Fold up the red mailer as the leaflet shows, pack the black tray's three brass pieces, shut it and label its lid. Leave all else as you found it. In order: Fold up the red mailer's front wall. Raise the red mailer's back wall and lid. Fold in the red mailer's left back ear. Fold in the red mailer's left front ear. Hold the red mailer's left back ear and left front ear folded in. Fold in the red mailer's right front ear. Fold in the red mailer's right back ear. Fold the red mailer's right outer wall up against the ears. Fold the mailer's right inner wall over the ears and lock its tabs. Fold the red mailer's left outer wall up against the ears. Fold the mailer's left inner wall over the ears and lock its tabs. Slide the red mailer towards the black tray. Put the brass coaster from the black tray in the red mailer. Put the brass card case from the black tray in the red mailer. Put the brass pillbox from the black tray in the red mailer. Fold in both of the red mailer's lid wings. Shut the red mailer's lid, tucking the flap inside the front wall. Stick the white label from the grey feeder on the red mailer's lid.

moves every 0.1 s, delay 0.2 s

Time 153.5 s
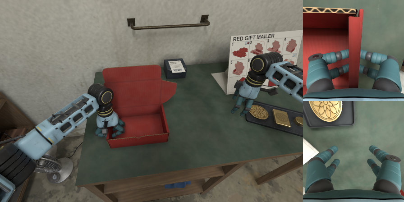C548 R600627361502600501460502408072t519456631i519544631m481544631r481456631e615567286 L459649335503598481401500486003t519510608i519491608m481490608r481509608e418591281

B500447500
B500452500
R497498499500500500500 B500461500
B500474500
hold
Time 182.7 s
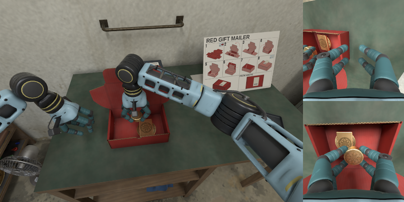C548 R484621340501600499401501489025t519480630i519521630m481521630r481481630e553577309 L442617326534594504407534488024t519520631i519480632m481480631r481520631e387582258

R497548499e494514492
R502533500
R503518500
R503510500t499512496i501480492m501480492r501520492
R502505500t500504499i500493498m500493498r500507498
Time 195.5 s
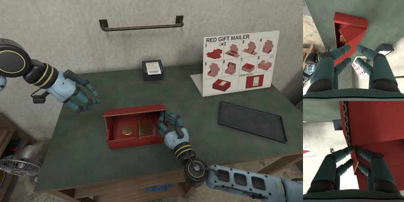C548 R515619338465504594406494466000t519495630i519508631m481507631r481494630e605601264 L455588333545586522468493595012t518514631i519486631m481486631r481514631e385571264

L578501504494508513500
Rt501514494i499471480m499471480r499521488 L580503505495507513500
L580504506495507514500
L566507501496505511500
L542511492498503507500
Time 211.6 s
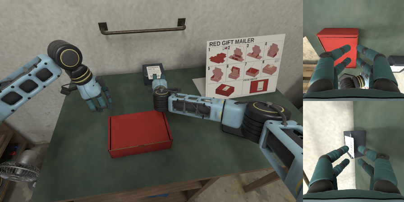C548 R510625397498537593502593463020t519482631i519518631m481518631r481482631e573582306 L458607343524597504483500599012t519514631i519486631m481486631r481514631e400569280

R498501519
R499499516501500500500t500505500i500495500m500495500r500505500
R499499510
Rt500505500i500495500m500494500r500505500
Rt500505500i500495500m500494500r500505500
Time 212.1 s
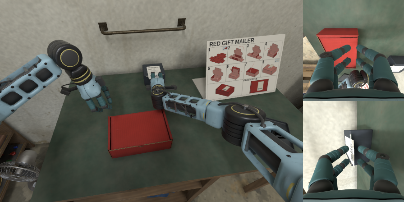C548 R508630409497531595502595469018t519483631i519517631m481517631r481483631e561584306 L458607343524597504483500599012t519514631i519486631m481486631r481514631e400569280

Rt500505500i500495500m500495500r500505500
Rt500505500i500495500m500494500r500505500
Rt500505500i500495500m500494500r500505500
Rt500505500i500495500r500505500
Rt500502499i500497499m500497499r500504499
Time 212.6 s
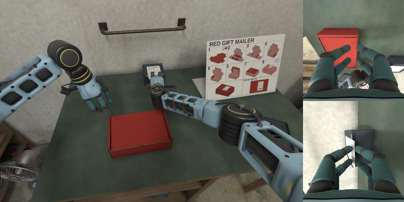C548 R508629410497531595502595469002t519491631i519510631m481509631r481490631e559584306 L458607343524597504483500599012t519514631i519486631m481486631r481514631e400569280

R501499500t500504497i500494496m500493496r500507496
Ri500494496
Ri500495497
Rm500494497
Rt500503499r500505498
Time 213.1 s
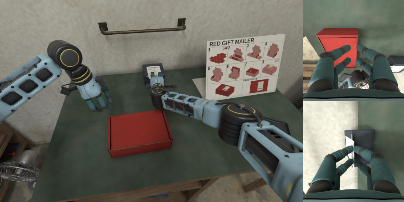C548 R508629410497531595502595469000t519493631i519507630m481506631r481493631e559584306 L458607343524597504483500599012t519514631i519486631m481486631r481514631e400569280

hold
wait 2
R501499498
R502499498
hold
hold
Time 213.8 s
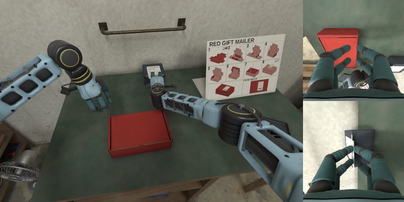C548 R508629410497531595502595469000t519493631i519507630m481506631r481493631e559584306 L458607343524597504483500599012t519514631i519486631m481486631r481514631e400569280

R502491494
R503482490501500500500
R503472484
R504466480502500501500
R504461476503500501500
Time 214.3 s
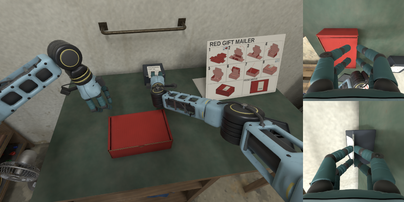C548 R508627409497531595502595470000t519493631i519507630m481506630r481493631e562583306 L458607343524597504483500599012t519514631i519486631m481486631r481514631e400569280

R504459474505500501500
R504462475505500500500
R503468479504500500500e518490500
R502479486e511492500
R501489493e504495501
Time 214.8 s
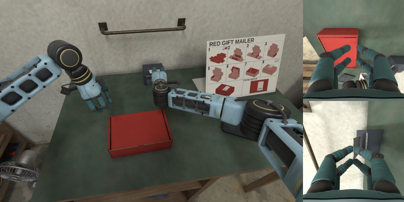C548 R510612400496526596501596474000t519493631i519507630m481506630r481493631e575580306 L458607343524597504483500599012t519514631i519486631m481486631r481514631e400569280

hold
hold
hold
hold
hold
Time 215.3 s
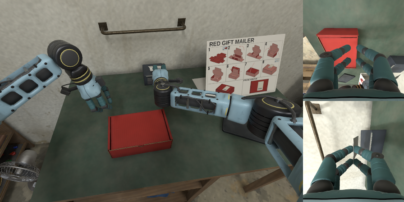C548 R510607396497525597502597476000t519493631i519507630m481506630r481493631e578577306 L458607343524597504483500599012t519514631i519486631m481486631r481514631e400569280

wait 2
R500499499
Ri500497499m500495498r500506498
hold
R500499499
hold
R500500498
R495503491
R485509472501498500500
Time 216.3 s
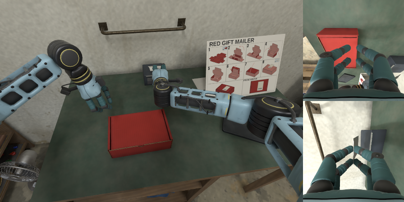C548 R510607396497524597502597476000t519494630i519507630m481506631r481493631e577577306 L458606343524597504483500599012t519514631i519486631m481486631r481514631e400569280

R471516444501496500500e496521492
R461518413500495500500e495531486
R458513387500496500500e492539481
R466502373e489541477
R480491372e487540476
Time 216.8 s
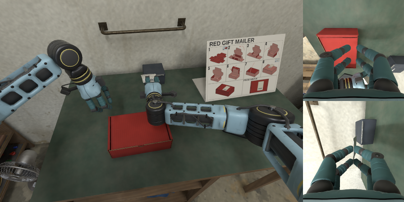C548 R500612376492524597503597476000t519494630i519507630m481506631r481493631e577583304 L458606343524597504483500599012t519514631i519486631m481486631r481514631e400569280

R495484387500502501500e487534476
R505483414500503501500e489526481
R507487447e492516487
R505493475
hold
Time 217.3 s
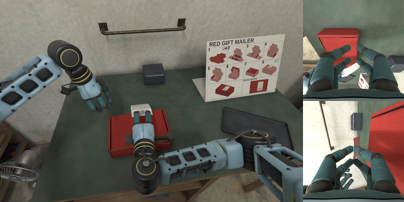C548 R494609330492525597502597475000t519494630i519507630m481506631r481493631e573598295 L458607343524597504483500599012t519514631i519486631m481486631r481514631e400569281

hold
hold
hold
B495500500
B488500500
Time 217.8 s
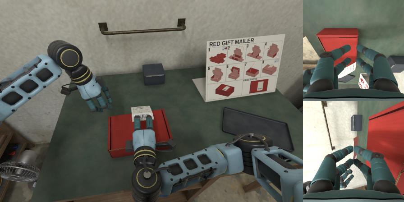C548 R495608326493524597502597476000t519494630i519507630m481506631r481493631e572600293 L458607343524597504483500599012t519514631i519486631m481486631r481514631e400569281

R501499497 B484500500
hold
hold
hold
hold
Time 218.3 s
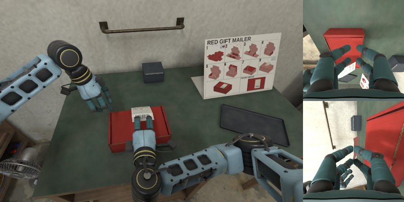C547 R495607327493524597502597476000t519494630i519507630m481506631r481493631e571601295 L458606344524597505483499599012t519514631i519486631m481486631r481514631e400569283

hold
hold
hold
hold
hold
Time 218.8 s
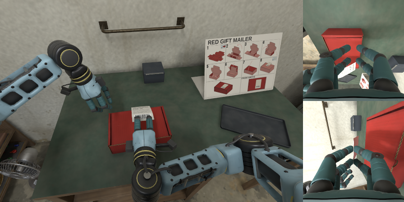C548 R495607326493524597502597476000t519494630i519507630m481506631r481493631e572600294 L458607343524597504483500599012t519514631i519486631m481486631r481514631e400569281

hold
hold
hold
R500513502496500499500 L511502500499500502500
R500526505493501499500 L523504502498500503500
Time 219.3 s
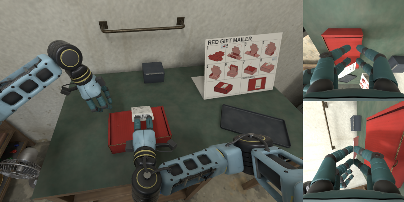C548 R495608326493524597502597476000t519494630i519507630m481506631r481493631e572600293 L458607343524597504483500599012t519514631i519486631m481486631r481514631e400569281

R500530505492501499500 L537507503496500505500
R501526502492500499500 L547509504496500507500
R501521498489499498500 L552510504495500508500
R501518496484500497500r500506497 L554511504495500508500
R501515496480500496500 L550514504496500508500
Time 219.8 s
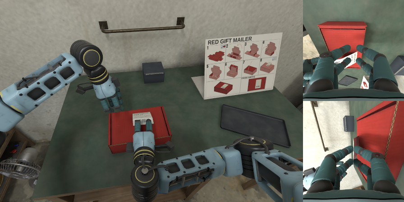C548 R494617328494533594503594467000t519494630i519507630m481506631r481493631e572602291 L470610344518598499483504599012t519514631i519486631m481486631r481514631e409569287

R501511496479500496500 L545519503496500507500
R500506497484500498500 L535526503497500505500
L525532502498500503500
R499500499497500500500 L513530500
R500499499499500500500 L505524499
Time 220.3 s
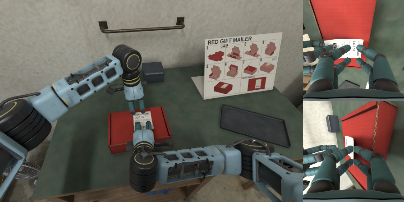C548 R495623326496556583507583444000t519494630i519507630m481506631r481493631e571603290 L489618346508599492483509598012t519514631i519486631m481486631r481514631e430569295

R500499500493499502500 L501518499501500500500
R500498500487499505500 L500515499
R501498500481499507500 L500511499
R501497500479498508500
R501497501479498509500
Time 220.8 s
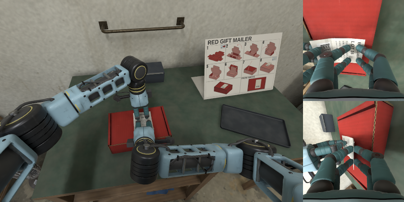C548 R495623327494565576505576436000t519494630i519507630m481506631r481493631e572603291 L491626347506600493483508598011t519513630i519486631m481486631r481514631e435572295

R501497501480497508500t500502500i500497499m500495498r500505498 Lt499502502
R501498500486498506500t500501500i500499500m500498499r500501500 Lt499503502
Rt500499500i500501500m500501500r500499500 Lt499504502i500501500m500502499r500499500
Rt500496500i500502499m500502499r500496500 Lt500499500i500508497m500508496r500493497
Rt500494500i500504499m500504499r500494500 Lt500495499i500513495m500513494r500487495
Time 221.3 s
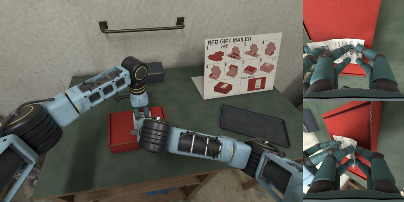C548 R495623327484582556500556417000t519494631i519509631m481508632r481493631e575602290 L491627347505600493483507598010t519512629i519486631m481486631r481514631e436572295

Rt500485500i500514499m500515498r500486500 Lt500502502i500498501m500498501r500502501
R500499499i500512500m500517499 Lt500505503i500494502
Ri500508501m500516499 Lt500508505
Rt500498500m500512499r500496500 Lt500510505i500495502m500496501r500506502
Rm500509499 Lt499511505r500506502
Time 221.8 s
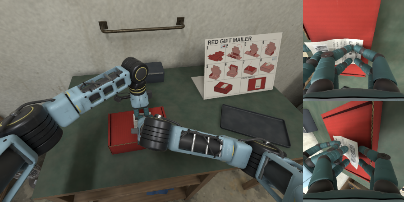C548 R495623327484582555500556417025t519479631i519520631m481520631r481481631e576602290 L491627347506600493483508598003t519508628i519489630m481489631r481510629e436572295

Rm500507500 Lt499512505i500499500
Lt499513505r500506502
Rm500504501 Lt499514505
Rm500497501 Lt499515505r500505502
Rm500494501 Lt500515504
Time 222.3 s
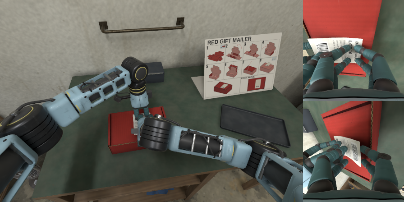C548 R495623327484582555500556417027t519479631i519522631m481528630r481479631e576603290 L491627347506600493483508598007t519509630i519486631m481486631r481513631e435572296

Rm500494501 Lt500516504
Rm500496500 Lt500516504r500504501
Lt499517504
R500500501
R500501502m500499500 Lt499518505r500503501
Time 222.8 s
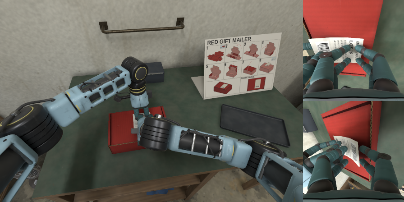C548 R495623327484582555500556417027t519479631i519522631m481523631r481478631e576603291 L491627347506600493483508598009t519511630i519486631m481486631r481515631e436572296

hold
R500501502 Lt500518505
Lt500519505r500502501
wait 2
R500500498 Lt499519505r500501501
R501499494 Lt499520504
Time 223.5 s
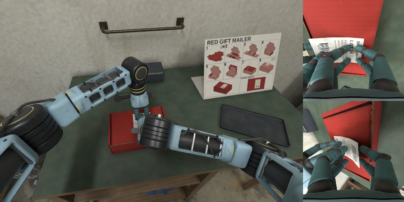C548 R495623328484582555500556417027t519479631i519522631m481522631r481478631e576602291 L491626347506600493483508598010t519512631i519486631m481486631r481515632e436572296

R502498488
R506496485499498502500 Lt499520504r500501500
R515493488496487509500 Lr500500499
R526490494492476518500 L499506500500500499500r500499499
R540488502490471523500 L500498497504500500500t500517504r500498499
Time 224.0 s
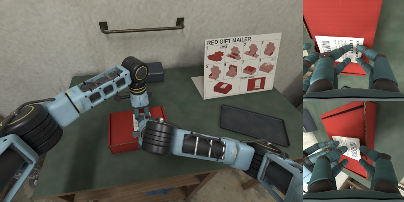C548 R496622324482582555500556417027t519479631i519522631m481522631r481478631e577603290 L491626347505600493483508598014t518516631i519486631m481486631r481516632e436572296

R551486510490474524500 L501490491508501500500e480498498
R561485518491480521500 L502486479507501500500t500513503e476498497
R566484523492487519500 L504486466t500498500e476500495
R562485523493492515500 L505493458t500486497
R551487521495495512500 L506502459t500485496
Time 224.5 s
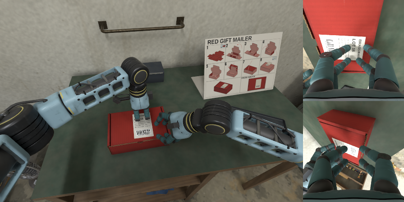C548 R514618324443576529516545412027t519479631i519522631m481522631r481478631e610587275 L492623342505600501483500599029t518531635i519486631m481486631r481514631e430572294

R532492515 L504509471t500489497
R515496508499499504500 L501512484
L499513493
L499512496
L499508497
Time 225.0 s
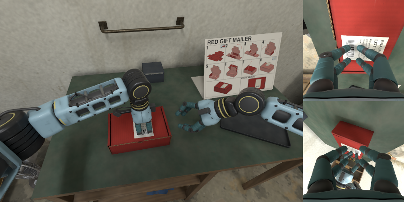C548 R531614331431569521515542411027t519479631i519522631m481522631r481478631e622568266 L494625330505600501483500599013t518515631i519486631m481486631r481514631e425575292

hold
hold
Lt501499500
hold
hold
hold
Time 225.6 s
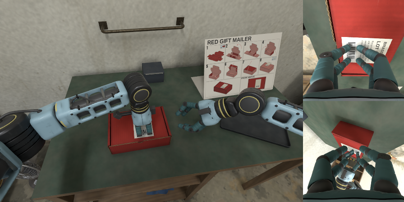C548 R531614332431569521515542411027t519479631i519522631m481522631r481478631e622568266 L494627330504600501483500599013t519514631i519486631m481486631r481514631e425576292

hold
R498499497 Lt500499501
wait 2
R499499499
hold
Lt500499500
hold
Rt500493501i500506500m500506500r500493501 L498497498500499499500t500511500i500489500m500489500r500511500
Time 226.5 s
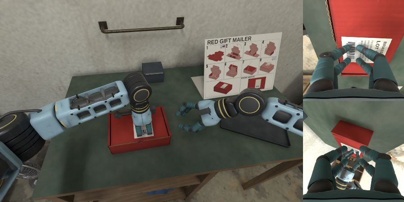C548 R530614331431569521515542411027t519479631i519522631m481522631r481478631e622568266 L494627330504600501483499599012t519514631i519486631m481486631r481514631e425576292

L495483497t500517500i500486500m500486500r500514500
Rr500495500 L485469495501497497500t500519500
Rt500498500m500503500 L467460490503494495500t500508500
L448461484505490493500t500500499
Rr500499500 L431467479506486492500t500497500
L423473476507484491500
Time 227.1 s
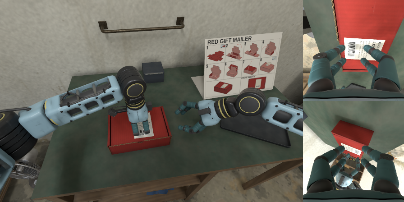C548 R530614331431569521515542411039t519472631i519527631m481527631r481473631e622568266 L490619329507600503480498598043t519532631i519473631m481473631r481527631e419573290

L420477475507484491500
L426480477506485492500t500499500
L437483480505487493500
L454487485503491495500
L474493491502495497500
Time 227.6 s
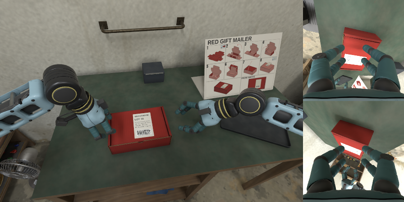C548 R531614331431569521515542411039t519472631i519527631m481528631r481472631e623568266 L460607320518597516459492591041t519529631i519472631m481472631r481528631e389570269

L489497496
hold
hold
hold
hold
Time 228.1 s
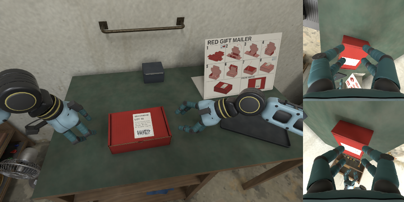C548 R530614331431569521515542411039t519472631i519527631m481528631r481472631e623568266 L448604317521595521452492587040t519528631i519472631m481472631r481528631e380567256

hold
hold
R501500499
hold
hold
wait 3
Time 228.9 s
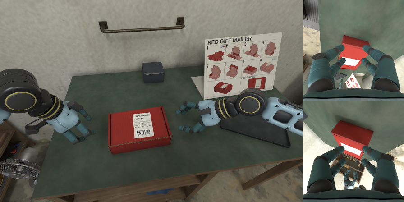C548 R531614331431569521515542411039t519472631i519527631m481528631r481472631e623568266 L448604317521595521452492587040t519528631i519472631m481472631r481528631e380567256

hold
hold
hold
hold
hold
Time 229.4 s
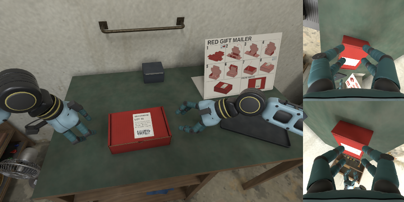C548 R531614331431569521515542411039t519472631i519527631m481528631r481472631e623568266 L448604317521595521452492587040t519528631i519472631m481472631r481528631e380567256

done
